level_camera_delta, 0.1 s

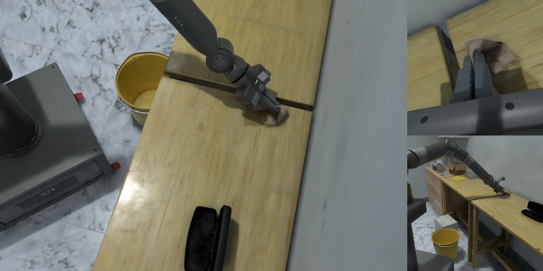R 218 992 531, 72 61 -33, -42 0 -91, 3. Camera 1700, 2 91 41, 100 -2 0

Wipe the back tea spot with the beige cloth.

R507500506500500499497
